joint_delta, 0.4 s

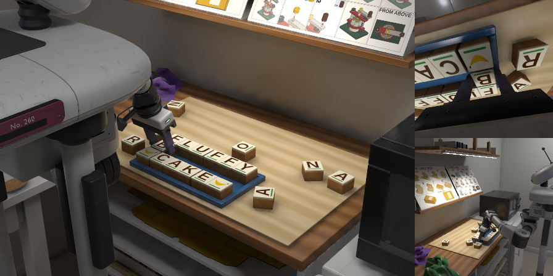R joints -95 93 77 139 90 82 137, 589 132 894, 31 -1 -95, 3 100 0, 48. Torso joints 552. Base. Camera -408 -843 1624, 69 57 -45, 64 -77 0

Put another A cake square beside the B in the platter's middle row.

R512527455467441527488500 B500500500
